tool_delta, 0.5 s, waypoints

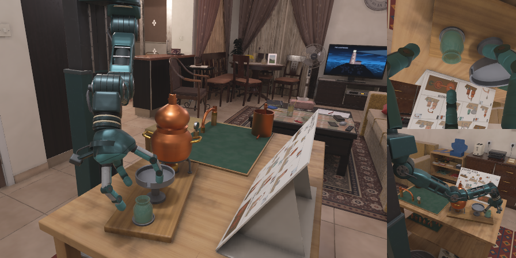R -126 341 539, 41 91 2, 37 -18 91, 100, tips 0 -59 153, 50 29 153, -50 29 153. Base. Camera 453, 1 33 94, 100 -4 0

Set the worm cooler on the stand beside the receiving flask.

R456566419511490488523t500489500i511506500m490506500 B500500500
